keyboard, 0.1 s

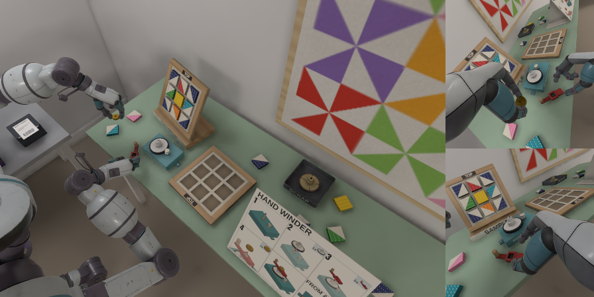R -435 1044 694, -1 63 77, 100 0 1, 27, tips 21 25 153, 22 91 154, 9 54 93. L -482 913 832, 0 100 1, -100 0 0, 12, tips 22 -35 153, 24 -79 154, 9 -56 78. Base. Camera 1099, -2 81 58, 100 2 0

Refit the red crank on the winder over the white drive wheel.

R> d1 f12 w13 x10 thumb 0 3 0 index 0 -3 0 L> x12
